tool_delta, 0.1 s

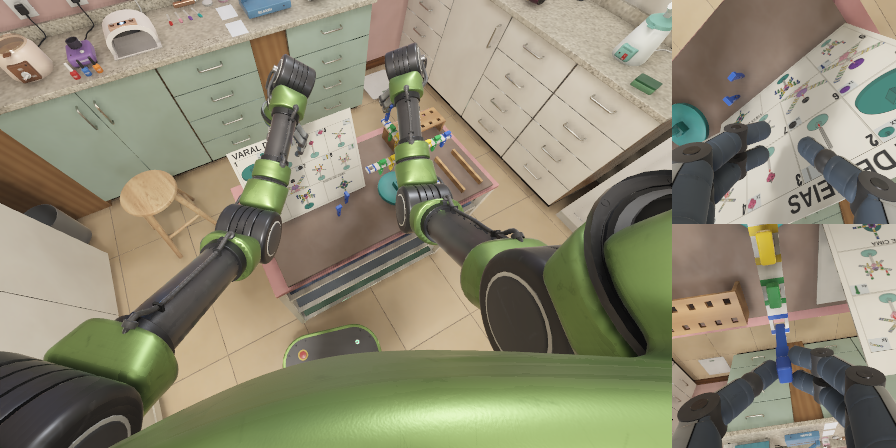R 173 632 727, -22 91 35, -90 -5 -43, 7, tips 0 -12 145, 12 12 147, -12 13 147. L -129 636 554, 13 99 -4, -95 13 27, 23, tips 0 20 146, 12 -20 147, -12 -19 146. Base. Camera 934, 0 90 44, 100 0 0

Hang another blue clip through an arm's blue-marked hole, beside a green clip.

R503500507500500500493t500508497i500492497m500492497 L500500500500500500499t500501500i500501500m500500500
